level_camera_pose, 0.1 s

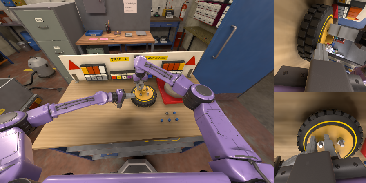R 19 493 481, 0 100 0, 97 0 22, 22. L -31 502 414, 85 36 39, 33 -93 15, 0. Base. Head -1 48. Camera 569, 0 74 67, 100 0 0
R505623370500600500597500522022 L492625353585536539533407515000 B500500500 E500500

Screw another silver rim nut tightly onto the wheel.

R504624370500600500566500575022 L492627354584538538534407516000
